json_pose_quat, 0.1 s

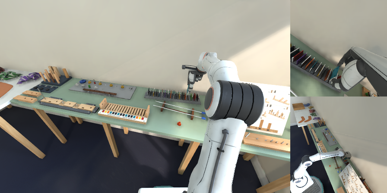R 770 -194 151, 2 0 -100, 98 -21 2, 35, tips 21 27 177, 21 104 178, 9 62 95, -14 58 85, -30 58 77. Camera 28 154 643, 78 -1 -62, -1 -100 0
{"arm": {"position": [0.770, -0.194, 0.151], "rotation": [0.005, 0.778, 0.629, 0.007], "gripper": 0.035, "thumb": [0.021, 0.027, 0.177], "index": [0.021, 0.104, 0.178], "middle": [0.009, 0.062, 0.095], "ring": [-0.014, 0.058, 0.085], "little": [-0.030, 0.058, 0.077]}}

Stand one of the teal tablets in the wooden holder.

{"arm": {"position": [0.754, -0.149, 0.153], "rotation": [0.005, 0.780, 0.626, 0.007], "gripper": 0.020, "thumb": [0.022, 0.033, 0.176], "index": [0.022, 0.097, 0.178], "ring": [-0.014, 0.059, 0.084]}}
